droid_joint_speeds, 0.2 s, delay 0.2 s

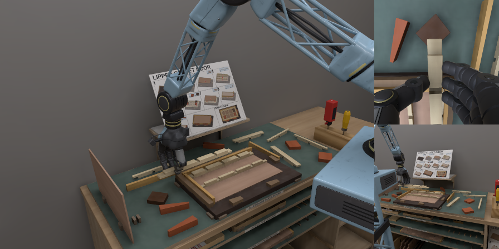R joints -18 49 -10 101 13 28 16, 739 115 988, 6 -1 -100, 96 -28 6, 18, tips 0 -23 176, 30 16 178, 0 18 178, -30 20 178. Torso joints 699. Base. Camera -25 807 1610, 64 -65 -40, -72 -69 -5

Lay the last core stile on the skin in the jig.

[0.20, -0.18, 0.08, 0.54, 0.01, -0.36, -0.17, 0.98, 0.000, 0.000, 0.000, 0.000, 0.000, 0.000, 0.000, 0.000, 0.000, 0.000, 0.000, 0.000, 0.000, 0.000, 0.000, 0.00]
